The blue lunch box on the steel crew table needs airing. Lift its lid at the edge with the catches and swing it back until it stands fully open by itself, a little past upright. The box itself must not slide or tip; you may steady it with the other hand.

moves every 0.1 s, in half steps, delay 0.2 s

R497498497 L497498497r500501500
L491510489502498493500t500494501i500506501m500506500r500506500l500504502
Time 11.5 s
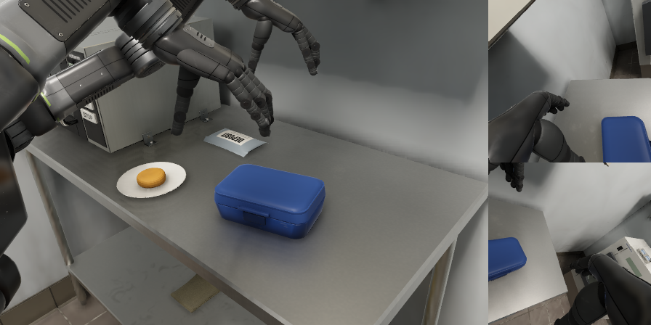C528 R486558379500600500600500501096t515488623i521606624m504606625r487607622l472604602e438531306 L511558439500600500400500499096t515512623i521394624m504394625r487393622l472396602e437554481

L478530476502496483500t500489501i500511501m500512500r500512500l500509504
L466552463504492473500t500489501i500512501m500512500r500512500
R497498500 L458564454505490468500t500487500i500512500m500512500r500512500
L456572448505488465500t500488500i500511500m500512500r500512500l501505503
L456574445504490463500t500494500i500502500m500502500r500506500l501506503
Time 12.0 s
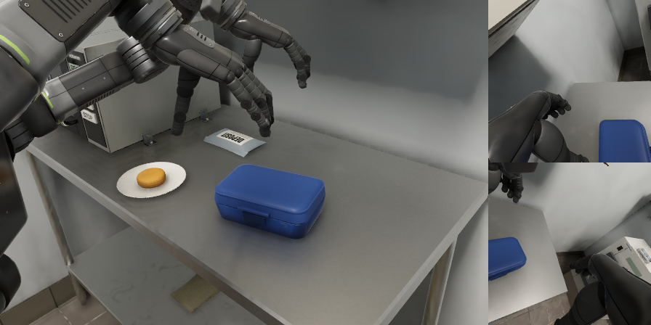C528 R486558379500600500600500501096t515488623i521606624m504606625r487607622l472604602e438531306 L508565434513599502401513495080t515501624i521406626m504405625r488405622l472404606e436558486

L455576444506490462500t501481499i500509500m500506500r500505500l501509503
L455576447507488464500t500497500i500503500e512538493
L455578447505488465500t500489500i500507500e521536478
L457576447505488465500t499506500i500499500r500501500e531540462
L456576445505490465500e537546450
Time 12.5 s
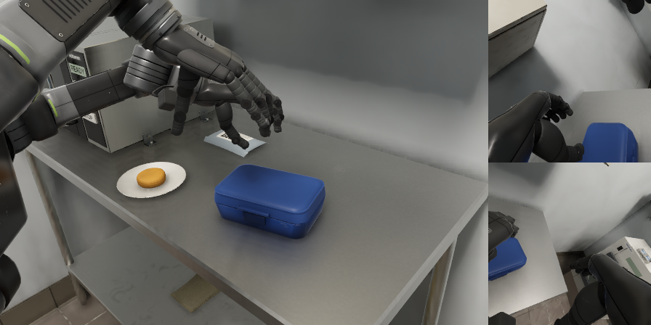C528 R486558379500600500600500501096t515488623i521606624m504606625r487607622l472604602e438531306 L498584422543590510411544487053t516485624i521418626m504416625r488415622l473414610e435569489

L456576445507490464500e541552436
L464562455505492471500e535542441
L477538472502494480500e523524458
L487520480501496489500e516502469
L484518461499504496500e522432451
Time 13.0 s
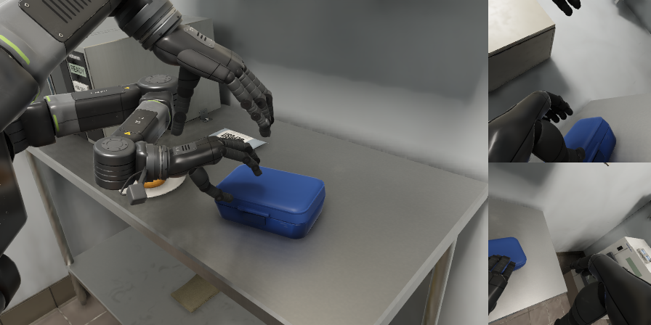C528 R486558379500600500600500501096t515488623i521606624m504606625r487607622l472604602e438531306 L489601410566573517429568482058t515489624i521417626m504417625r488416622l473414610e444581477

L482520461499506496500e522348421
Re500500500 L490512498504496492500e505310414
L500500523505490493500e491372441
L502496519502492499500e492450481
Le497490497
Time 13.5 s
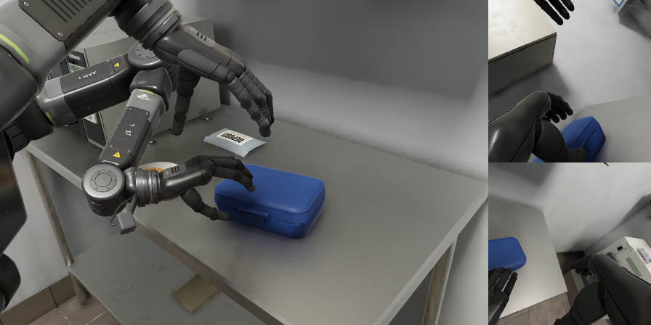C528 R486558379500600500600500501096t515488623i521606624m504606625r487607622l472604602e438530306 L487606406571568519434574483058t515489624i521417626m504417625r488416622l473414610e448558462

hold
hold
hold
L497498500
hold
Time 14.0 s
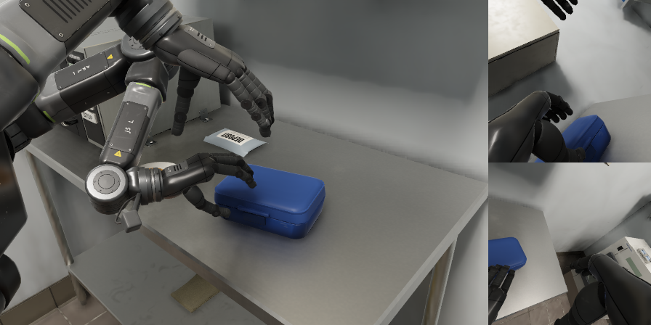C528 R486558379500600500600500501096t515488623i521606624m504606625r487607622l472604602e438531306 L487606407570568520434573481058t515489624i521417626m504417625r488416622l473414610e447551459

L496498501
L494496499
hold
hold
hold
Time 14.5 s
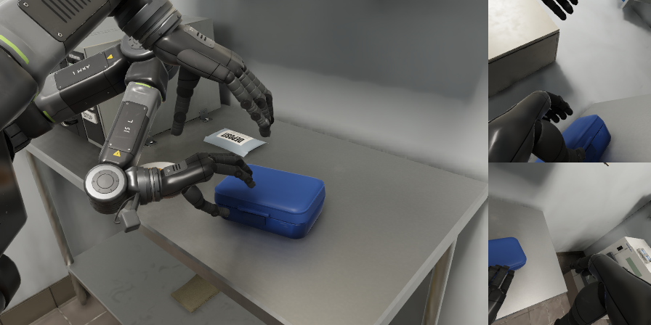C528 R486558379500600500600500501096t515488623i521606624m504606625r487607622l472604602e438531306 L487605407570568520434573481058t515489624i521417626m504417625r488416622l473414610e447551460

L506514508500500497500
L515530516502500493500
L523542522502500490500
L526544526502500490500e507526502
L527538527501500492500
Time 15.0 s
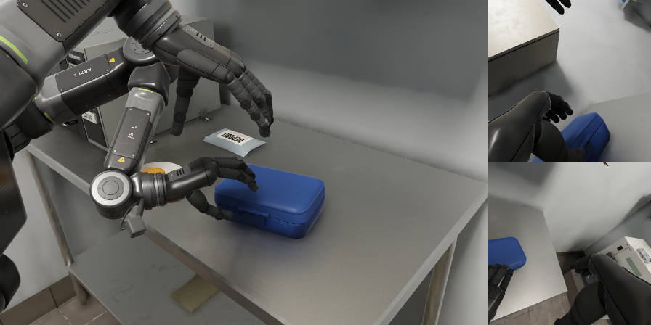C528 R486558379500600500600500501096t515488623i521606624m504606625r487607622l472604602e438531306 L488608409572567520436574482058t515489624i521417626m504417625r488416622l473414610e447553460

L524530527502500493500
L519518523
L511506520
L504498512499500498500
L502494506
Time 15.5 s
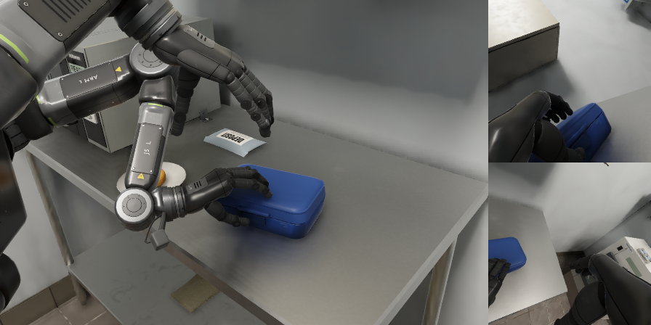C528 R486558379500600500600500501096t515488623i521606624m504606625r487607622l472604602e438530306 L495617416576562522441579483058t515489624i521417626m504417625r488416622l473414610e448559462

L498490501
L500484500
L497480500
L498476501e496482501
L498466501e491474508
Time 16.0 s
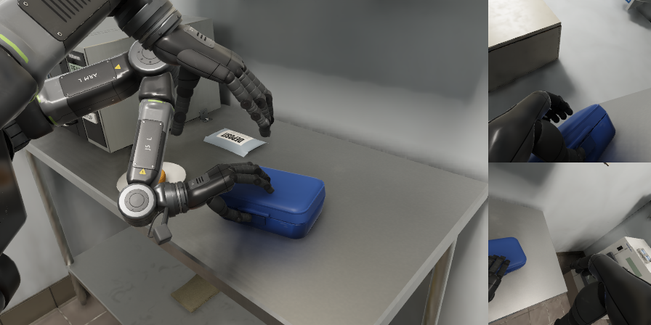C528 R486558379500600500600500501096t515488623i521606624m504606625r487607622l472604602e438530306 L496616417576561521441579483058t515489624i521417626m504417625r488416622l473414610e447558464

L500456503e486468514
L503446507e479462519
L504444512e476464524
L509434518500498500500e469456532
L512434524500496503500e466460535
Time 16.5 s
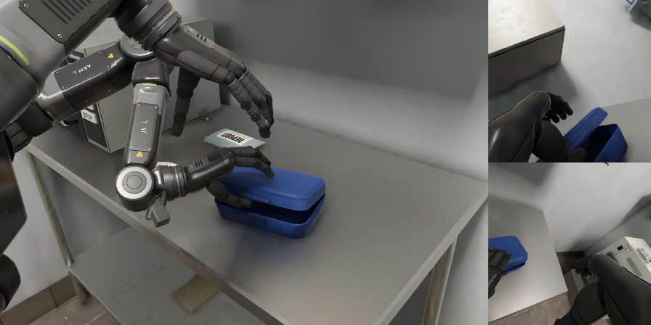C528 R486558379500600500600500501096t515488623i521606624m504606625r487607622l472604602e438531306 L497606418576561521441579483058t515490624i521417626m504417625r488416622l473414610e444551466

L518442532498494510500e462464538
L522446537496490514500e461468541
L524454540492486519500e465474533
L524464540490482523500t500499501e472478525
L524476537490480526500
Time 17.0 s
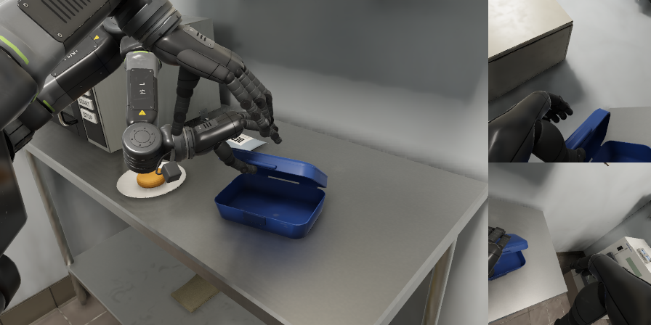C528 R486558379500600500600500501096t515488623i521606624m504606625r487607622l472604602e438531306 L501592425570567524436574478058t515490624i521417626m504417625r488416622l473414610e436542475

L523482535488480527500t500499500
L522490534486480527500
L520494535486480527500
L519498533484480525500t500501500
L515502532484480525500
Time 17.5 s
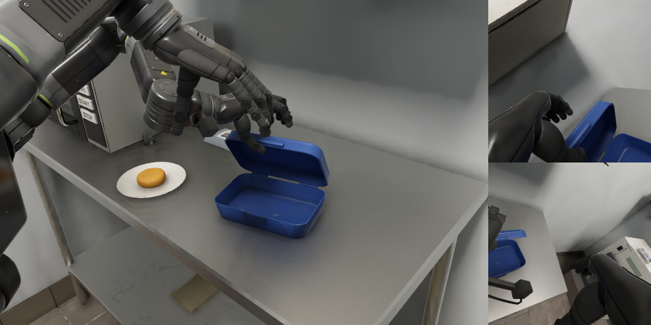C528 R486558379500600500600500501096t515488623i521606624m504606625r487607622l472604602e438531306 L507588435548584526427555459057t515489625i521417626m504417625r488416622l473414610e431539480

L515506532483480524500
L514508530483480524500e503502497
L515510532482480522500
L514510530482482519500
L513508528488488514500
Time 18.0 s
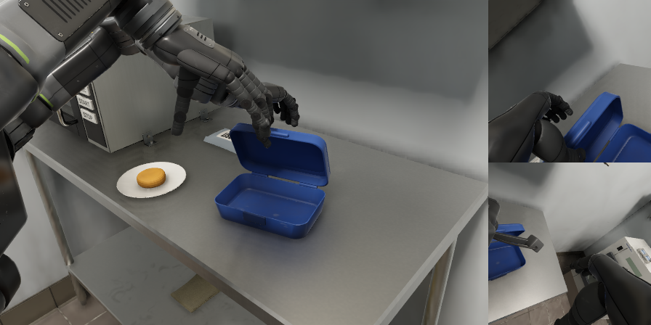C528 R486558379500600500600500501096t515488623i521606624m504606625r487607622l472604602e438531306 L510590443524595519426531440059t515490625i521417626m504417625r488416622l473414610e431540481

L511504527
L510502522
L508504519
L509504518
L509504518
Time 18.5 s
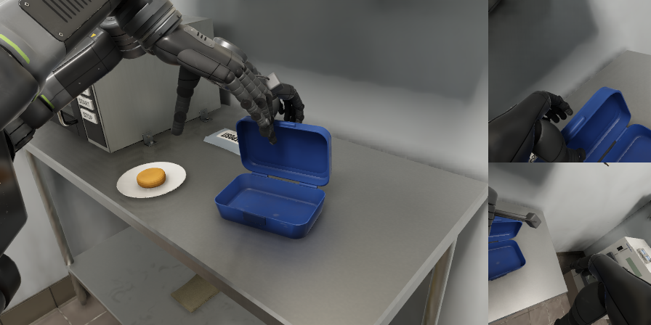C528 R486558379500600500600500501096t515488623i521606624m504606625r487607622l472604602e438530306 L514593450515598514428520433059t515490625i521417626m504417625r488416622l473414610e432542482

L508504517
L508506517
L508508517
L507506515
L502502509
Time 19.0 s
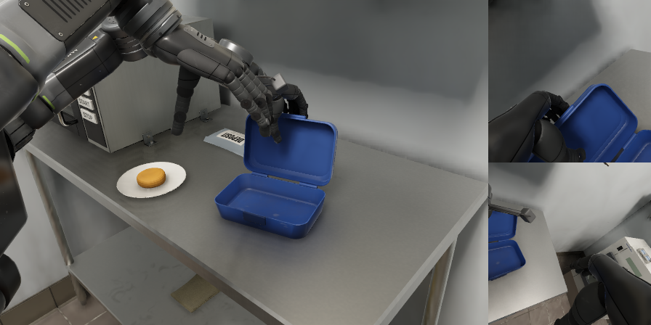C528 R486558379500600500600500501096t515488623i521606624m504606625r487607622l472604602e438530306 L516594454515598514428520433059t515490625i521416626m504417625r488416622l473414610e432544484

hold
hold
hold
hold
hold
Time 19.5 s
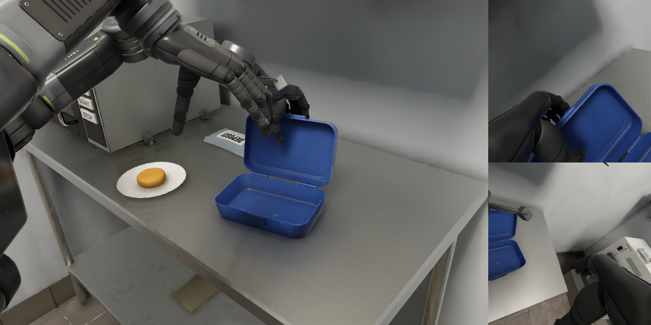C528 R486558379500600500600500501096t515488623i521606624m504606625r487607622l472604602e438530306 L517596456515598514428521433059t515490625i521416626m504417625r488416622l473414610e431545484

L499496496
hold
hold
hold
L496478495502500496500t500503500i500497500m500497500r500497500l500497500
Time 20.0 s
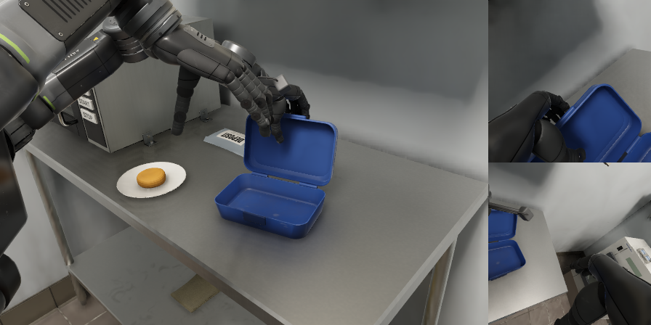C528 R486558379500600500600500501096t515488623i521606624m504606625r487607622l472604602e438530306 L517595456515598514428521433059t515490625i521416626m504417625r488416622l473414610e432545484

L495456494507500492500t500509500i500491500m500491500r500491500l500493498e494478492
L491436489511502488500t500514500i500486500m500486500r500486500l499489496e488468492
L485434478516506485500t500517499i500485500m500483500r500483500l500488495e487468493
L475436459516512482500t500514498i500489499m500485500r500489500l499488495e487470493
L464446439515516480500i500492498r500492500e488470489
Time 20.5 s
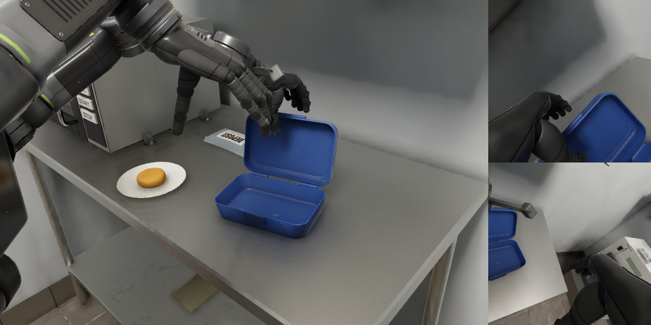C528 R486558379500600500600500501096t515488623i521606624m504606625r487607622l472604602e438531306 L517587455521596519429528435080t515501625i521405626m504406626r488405622l472405607e430542483

L453458419512518483500r500496500e493472482
L447468409510518487500e498472476
L450480412508516491500e503474472
L457486424505512493500e506480472
L472492456e503488482
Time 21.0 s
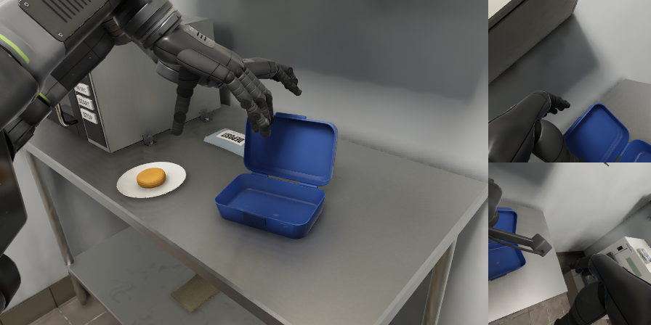C528 R486558379500600500600500501096t515488623i521606624m504606625r487607622l472604602e438531306 L507576438538589525426545449096t515512623i521398625m504394626r487393622l472398603e428534480

L489496483500504500500
Ll500498499
L498498501
hold
hold
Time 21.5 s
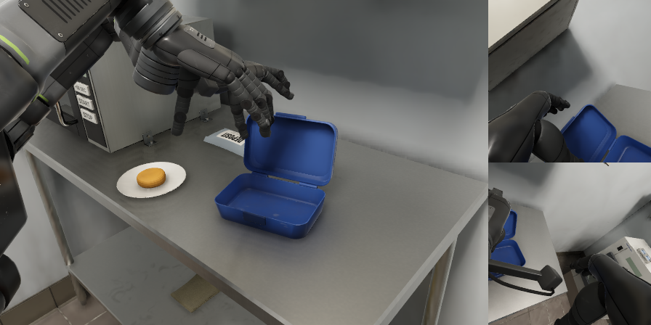C528 R486558379500600500600500501096t515488623i521606624m504606625r487607622l472604602e438531306 L503575430541588525425547454096t515512623i521398625m504394626r487393622l472397603e428531476

hold
hold
hold
hold
hold
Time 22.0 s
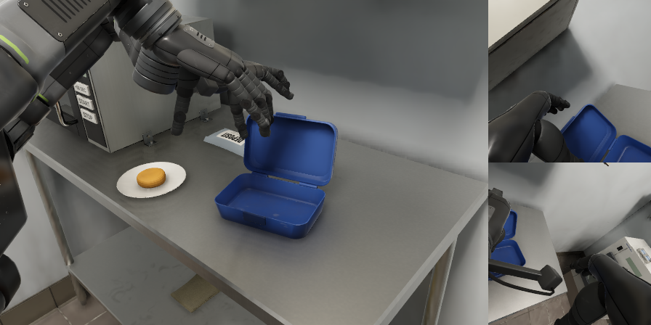C528 R486558379500600500600500501096t515488623i521606624m504606625r487607622l472604602e438531306 L503575430540588524425547454096t515512623i521398625m504394626r487393622l472396602e428531476

hold
hold
hold
hold
hold
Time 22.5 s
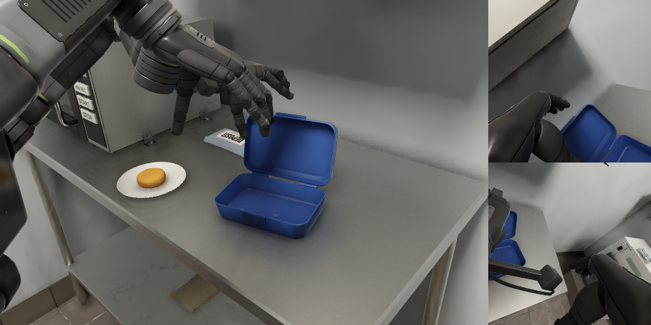C528 R486558379500600500600500501096t515488623i521606624m504606625r487607622l472604602e438531306 L503575430540588524425547454096t515512623i521397625m504394626r487393622l472396602e428531476

hold
hold
hold
hold
